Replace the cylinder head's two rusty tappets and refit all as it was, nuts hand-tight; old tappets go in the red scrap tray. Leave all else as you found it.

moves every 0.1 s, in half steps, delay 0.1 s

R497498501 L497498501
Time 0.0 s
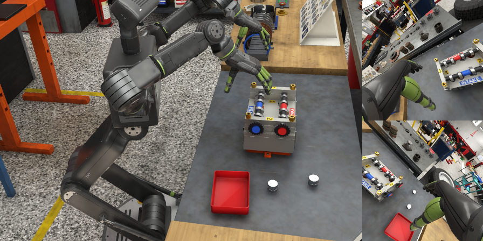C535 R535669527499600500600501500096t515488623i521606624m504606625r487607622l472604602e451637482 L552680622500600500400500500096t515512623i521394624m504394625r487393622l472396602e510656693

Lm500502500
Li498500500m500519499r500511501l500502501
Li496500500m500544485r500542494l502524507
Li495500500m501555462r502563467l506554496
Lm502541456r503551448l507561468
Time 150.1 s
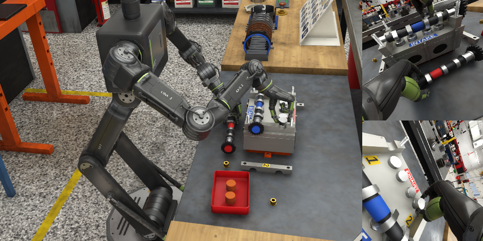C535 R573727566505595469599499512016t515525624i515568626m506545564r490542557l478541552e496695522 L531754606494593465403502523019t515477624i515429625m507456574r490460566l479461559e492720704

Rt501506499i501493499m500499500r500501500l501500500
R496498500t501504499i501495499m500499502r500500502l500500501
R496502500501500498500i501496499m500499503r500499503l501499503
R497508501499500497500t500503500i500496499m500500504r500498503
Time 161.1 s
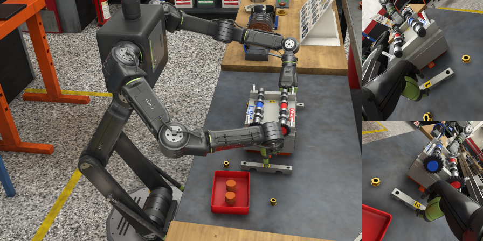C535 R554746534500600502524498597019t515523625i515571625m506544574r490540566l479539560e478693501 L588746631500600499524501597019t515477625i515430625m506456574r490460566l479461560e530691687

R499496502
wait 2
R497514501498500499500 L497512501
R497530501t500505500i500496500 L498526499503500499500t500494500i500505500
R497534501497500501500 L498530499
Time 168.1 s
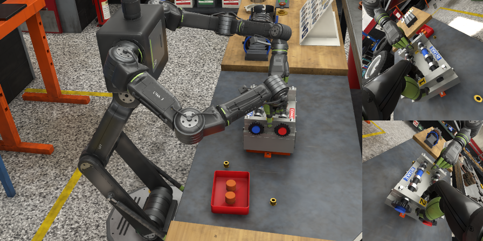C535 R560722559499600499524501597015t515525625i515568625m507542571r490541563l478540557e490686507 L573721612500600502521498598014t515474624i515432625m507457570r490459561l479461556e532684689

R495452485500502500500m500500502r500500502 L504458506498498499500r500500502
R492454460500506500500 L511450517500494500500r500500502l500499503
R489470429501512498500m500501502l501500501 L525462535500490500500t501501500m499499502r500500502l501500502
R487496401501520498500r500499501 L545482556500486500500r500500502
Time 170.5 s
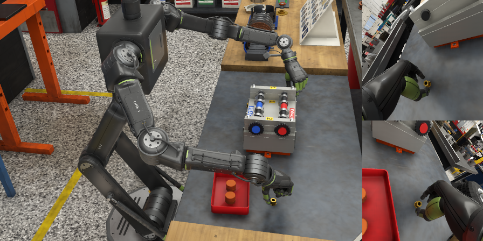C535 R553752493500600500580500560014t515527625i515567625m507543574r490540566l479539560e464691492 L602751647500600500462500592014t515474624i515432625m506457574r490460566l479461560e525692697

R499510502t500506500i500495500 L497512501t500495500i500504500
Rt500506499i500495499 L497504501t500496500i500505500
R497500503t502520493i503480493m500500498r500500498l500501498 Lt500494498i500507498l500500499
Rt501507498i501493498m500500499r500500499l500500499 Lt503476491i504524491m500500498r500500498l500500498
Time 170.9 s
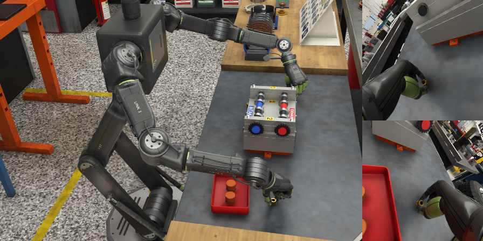C535 R553754493500600500580500560003t515534624i515561625m507543574r490540566l478539559e464692493 L602753647500600500462500592006t515468624i516438625m506457574r490460566l479461560e525693696

R497498501t501515495i502486495m500500497r500500497l501501498 L497498501t501494498i501506498m500499500r500501500l500500499
R497494501t502523491i504477491m500500497r500500497l501501497 L497494501t502482494i503518493m500500498r500500498l500500498
R498476506501496498500i504478491m500500497 L497474501500496500500t504468485i505532484m500500497r500500497l501500497
R496454516501492498500t503522492m500500497r500500497l500500498 L498448499500488500500t505462480i507537479
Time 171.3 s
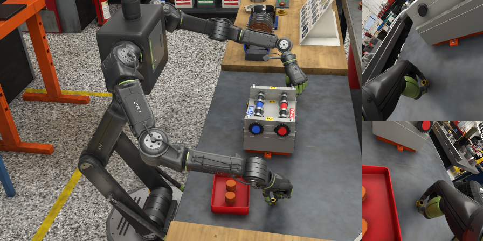C535 R553752494500600500579500561002t515534624i516560625m507544570r490540562l479540556e463692492 L602751647500600500461500592003t515466623i516440625m506457572r490460563l479461557e525692697

R493434545500484500500t502520493i503481493m500500497r500500497l500500498 L497418492500472500500t505464482i506534481m500500497r500500497l501499498
R487422572502472501500t502517494i503484494m500500497l500500498e501474487 L491398484500454500500t505468485i506531484m500500497r500500497l500499498
R484426586502460501500t502515495i502486495m500500497r500501497l500501498 L489400474500440500500t504473488i505527487m500500497l500500498
R484436586500452500500t502512496i502488496m500500497l500501498 L487418467499434502500t504478491i504522491m500500497r500499497l500500498
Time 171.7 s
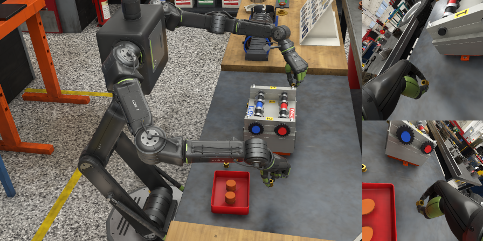C535 R551738507500600501566499575003t515534624i516561625m507544567r490540559l479540554e463687490 L601732644501600501435500576003t515466624i516441625m506456568r490460560l479460554e524685706

R487440587502444501500t501510497i501490497m500500497r500501498l500501498 L488430459499428502500t503484495i503515495m500500497l500499498
R487442587502434501500t501509497i501491497r500501498l500501498 L487442452499424502500t502487496i502512496m500500497r500499498l500499498
R486442591503426499500m500501498 L483448444500420500500t502490497i502511496m500500497r500499498
R486438597503418499500t501508498i501492498r499501499 L480450430500414500500t502492498i501509497m500499498l500499499
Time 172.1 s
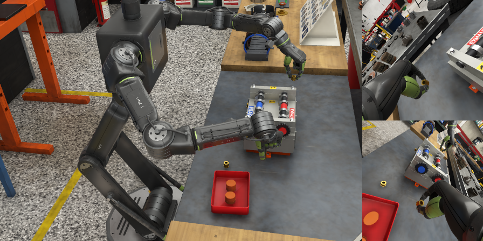C535 R548726525501600501524498597004t515534624i515561625m507544564r490542557l478542551e472685493 L598720634499600501405499530004t515467624i516440625m506456564r490459557l479459552e528682701

R483434605502414501500t501510497i501490497r499501499 L475452415500412500500t501493498i501508498r499499499l500499499
R482432611500420500500t501513496i502487496e582472549 L471458403500424500500t501487496i501512496r499499499
R482436613500434500500t501512496i502488496 L471466405502442501500t501484495i502515495
R481450609502452501500t501512497r500501500 L476482424502462501500i502514495
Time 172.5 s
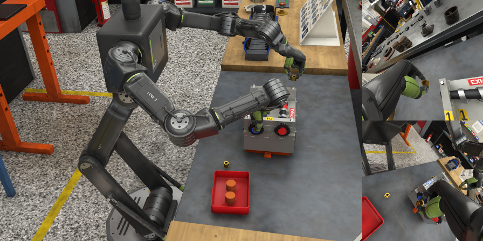C535 R545712548500600502467498594004t515534624i516561625m507545563r490542556l478542551e488680503 L593711614500600500403500476004t515467624i516440625m506455563r490458556l478458551e536681676

R484474597502466501500t501511497i501490497 L482496452500480500500i503515495r500499500
R489500567500480500500t501510497 L489500479500492500500t501486496i502514495
R494518536500490500500t501509497i501491497 Lt501487496i502513496
R497516514t501507498i501493498 Lt502488496
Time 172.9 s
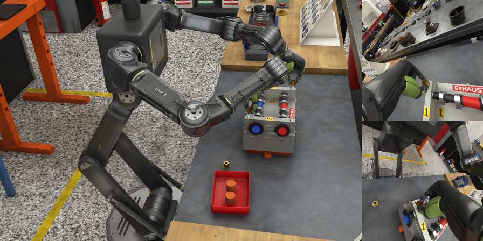C535 R542711563500600502450498587004t515534624i515561625m507545563r490543556l478542551e494681510 L591710607500600501406500467004t515466624i516440625m506455563r490457556l478458551e537681668

Rt501506498i501494498 Lt502489497i502511497
Rm499500501r500500501l501500501 Lt501491497i501510497
Rt501507498i501493498 Lt500493498i501508497
R496500500t501511497i502489497 L499500502501500498500t500495499i501506498
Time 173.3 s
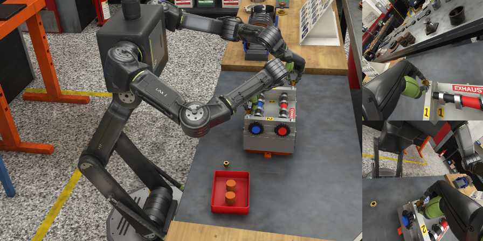C535 R542712563500600503450497587004t515533624i516561625m506545564r490543557l478542552e494682510 L591711607500600501406500467005t515467624i515440625m506455563r490457556l478458551e537681668

R496504500t502516495i503484495 L497506501502498494500t501496499i501504499m500500502r500501501l501501501
R496510500499498502500t502517495i503484494m500500499r500500499l500500499 L496512500502498490500t501492498i501508498r500501502
R496512499t502515496i502485495 L497514501t501489497i501510497m500500501r500500501l500500501
R497512501500500500500t501512497i501488496 L499512504m500500499r500499499l500499500
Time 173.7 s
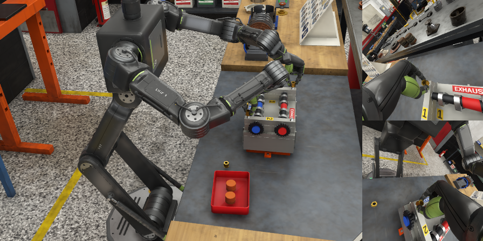C535 R542714563499600503450497586003t515534624i516560625m506545563r490543556l478542551e494683510 L591713607504600502406505466005t515467624i515439625m506456564r490458558l479459552e536683668

R497510501t501509497i500491497 L499510502t501491497l500499499
R497508501500512500500t501507498i501493498 L497508501500512500500t500492498i501508498
R497504501500554500500t501505498i501495498m500500501l500500501 L497504501500554500500t500493498i501507498e497498552
R498504499498596499500t501504499i500496499m500500502r500499502l500499502 L499504504500596500500
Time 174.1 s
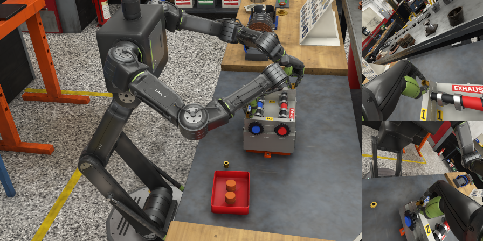C535 R542716563499600503465497594004t515533624i516561625m506545563r490543556l478542551e490685508 L591715607505600501402505482005t515467624i515439625m506456563r490457556l478458551e536683673

R496502499498614499500t502504499i500497499m500499504r500499503 L499502504500614500500t501493498
R496500500500616500500t502508498i501492498l501499502 L499502504500616500500t501494498i501506498m500500501r500500501l501501501e487486578
R497498501503604499500t502513496i502486495m500500501l501500500 L499500504498604499500i501507498
R497498501503592499500i502485495m500501498r500501498 L499500504498592499500t500492498i501509497
